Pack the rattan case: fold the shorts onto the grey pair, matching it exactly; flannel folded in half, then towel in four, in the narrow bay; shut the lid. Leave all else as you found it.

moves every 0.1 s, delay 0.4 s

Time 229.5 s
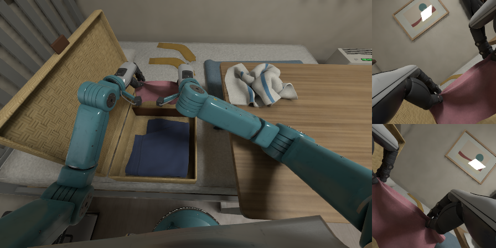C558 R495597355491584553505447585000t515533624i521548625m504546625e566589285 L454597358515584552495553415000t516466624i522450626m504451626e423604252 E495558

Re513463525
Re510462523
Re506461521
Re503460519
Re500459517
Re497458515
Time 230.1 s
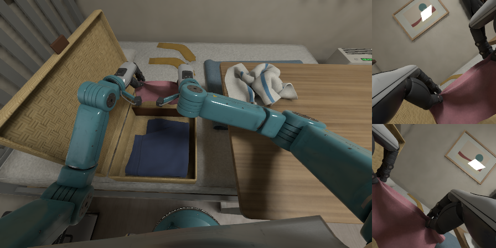C558 R495597355491584553505447585000t515533624i521548625m504546625e570580292 L454597358515584552495553415000t516466624i522450626m504451626e423604252 E495558

Re493457513
Re490457511
Re487457508
Re484458506
Re482460503
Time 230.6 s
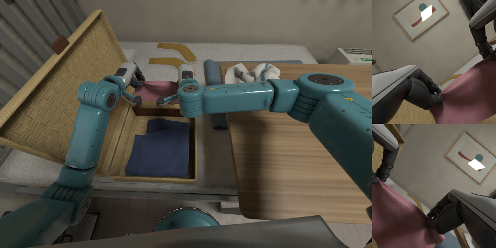C558 R495597356490584554505447584000t515533624i521548625m504546625e571559301 L454597358515584552495553415000t516466624i522450626m504451626e423604252 E495558

R500500500
Re494489500
hold
hold
hold
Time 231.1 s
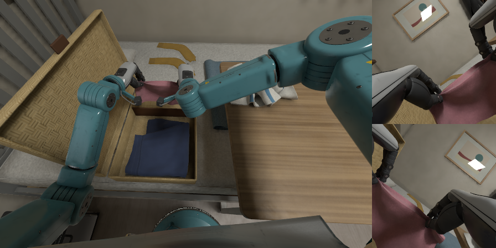C558 R495597355490584553505447585000t515533624i521548625m504547625e564537305 L454597357515584552495553415000t516466624i522450626m504451626e423604252 E495558

hold
hold
Le507501499
Le516503498
Le521505498
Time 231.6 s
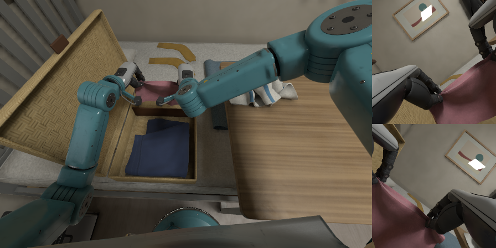C558 R495597355491584553505447585000t515533624i521548625m504547625e562535305 L454597357515584552495553415000t516466624i522450626m504451626e423604252 E495558

hold
hold
hold
hold
hold
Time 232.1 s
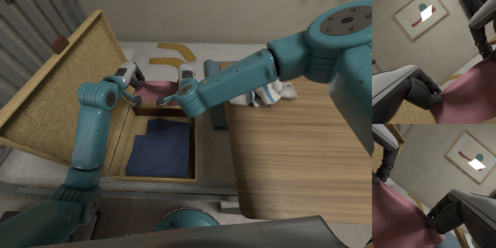C558 R495597355491584553505447585000t515533624i521548625m504547625e562535305 L454597358515584552495553415000t516466624i522450626m504451626e428605252 E495558

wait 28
Ri496475486
hold
hold
hold
hold
hold
hold
hold
hold
hold
hold
Rt505540481
hold
hold
hold
hold
hold
hold
hold
hold
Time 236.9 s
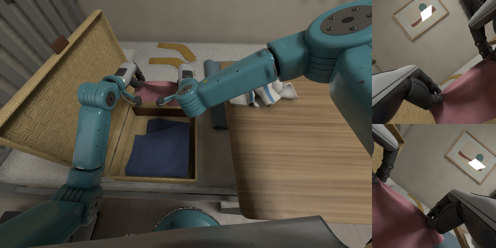C558 R495597355491584553505447585000t515533625i522548625m504547625e563535305 L454597357515584552495553415000t516466624i522450626m504451626e429606251 E495558

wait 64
R502497498 L502496498500499500500
R505493497499499500500 L504492495e500499502
R507487495499498500500 L507487492499498500500e496497504
R509484494498497500500 L509485490498497500500e493495506
R511481492498497499500 L512480487498496500500e491493509
R513479491498496499500 L514478485498496500500e489491513
R513477490498496499500 L514477485497496500500e488489516
R513477490497496500500 L514478485497496500500e488486519
R513476490497496500500 L514477485498496500500e493486519
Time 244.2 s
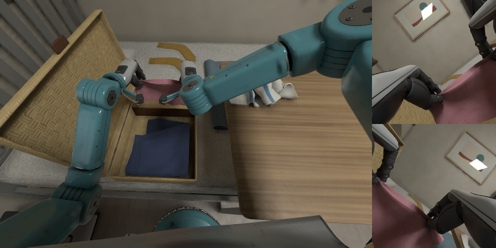C558 R498593353489585551503449586000t515533625i522548625m504547625e567531305 L456593355513585551498552414001t516466624i522450626m504451626e428605253 E495558

R514477491497496499500 L514477484498496500500e497485520
R514477491498496499500 L514477484497496500500e501484522
R514477491498496500500 L514476485497496500500e502481524
R513477491497496500500 L515477486497496500500e501477526
R513478491497496499500 L514477486497496500500e500474526
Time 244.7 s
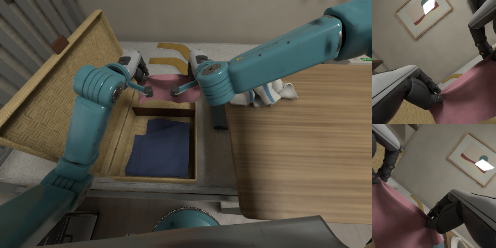C558 R505581348486587547496452588000t515533625i522548625m504547625e579521301 L463581347509587548504548413001t516466624i522450626m504451626e423599261 E495558

R512480492498497499500 L512479486497496501500e501474524
R510482493498497500500 L511482488498497501500e502476521
R508486495 L508486491499498500500e502482516
R505491497499498500500 L505491494499499500500e502487511
R502496498 L503495497499499500500e502492506
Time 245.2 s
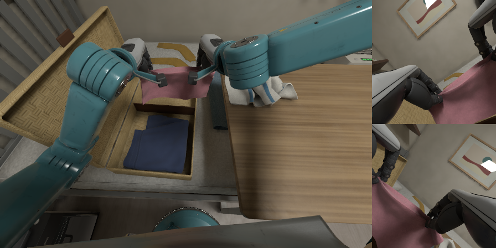C558 R511569343484589542489456589000t515533625i522548625m504547625e590512294 L470569339506589545511544411001t516466624i522450626m504451626e423589273 E495558

R501498499
L500500501499500500500
hold
hold
hold
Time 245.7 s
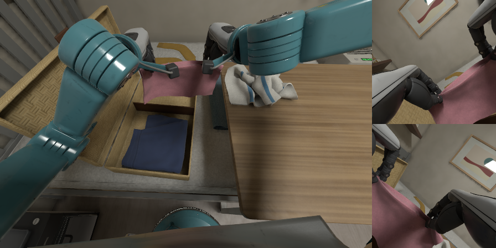C558 R515563340483590540486458589000t515533625i522548625m504547625e597509289 L474563334504590544514543411001t516466624i522450626m504451626e424580280 E495558

B499498499
B495490494
B490478487
B484466481
B480456475
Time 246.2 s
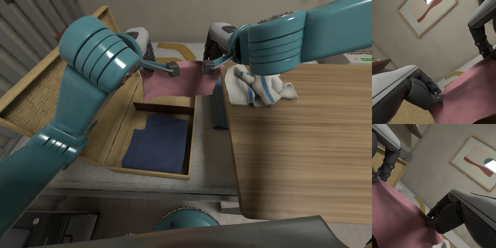C558 R515563340483590540486458589000t515533625i522548625m504547625e597509289 L474563334504590543514542410001t516466624i522450626m504451626e424580280 E495558

L501500499 B476450471
B474446469
B473444468
B474446468
B476450471
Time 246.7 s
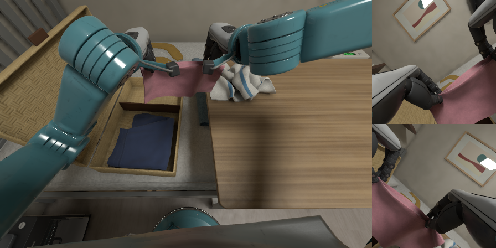C558 R515563340483590540486458589000t515533625i522548625m504547625e597509289 L474563334504590543514542410001t516466624i522450626m504451626e424580280 E495558

B479457475
B484466480
B489477486
B495489494
hold
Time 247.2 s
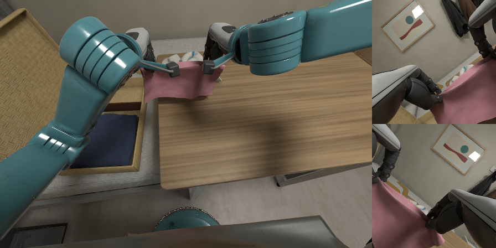C558 R515563340483590540486458589000t515533625i522548625m504547626e596509289 L474563334503590543514542410000t516466624i522450626m504451626e424580280 E495558

hold
hold
hold
hold
hold
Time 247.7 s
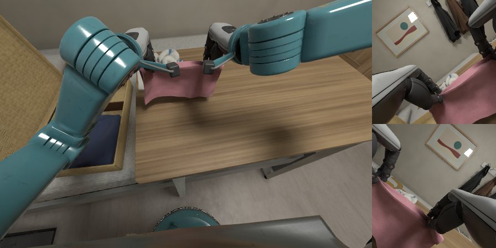C558 R515563340483590540486458589000t514533625i522548625m504547626e597509289 L474563334503590543514542410000t516466624i522450626m504451626e424580280 E495558

hold
hold
hold
hold
hold
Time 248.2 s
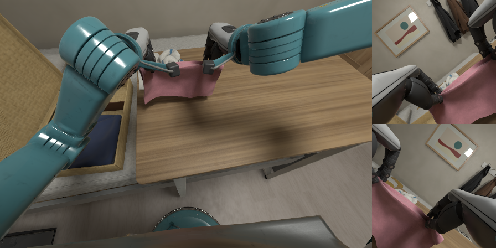C558 R515563340483590540486458589000t514533625i522548625m504547626e597509289 L474563334504590543514542410000t516466624i522450626m504451626e424580280 E495558

hold
hold
hold
hold
hold
